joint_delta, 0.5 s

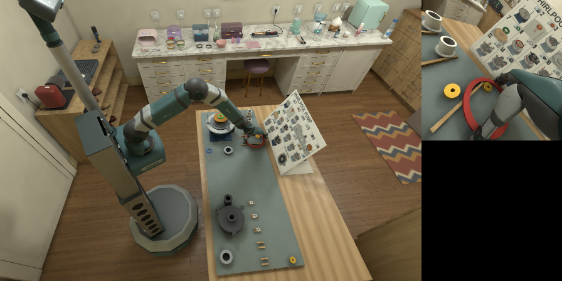R joints 17 53 92 -3 0, 681 -176 903, 2 -1 -100, 95 -30 2, 96, tips 15 -21 118, 21 112 121, 4 113 122. Torso joints 720. Base. Camera 6 -718 1921, 34 53 -78, 84 -54 0

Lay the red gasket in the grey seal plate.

R500466511524500500t499507502i500493503m500495501 B500500500
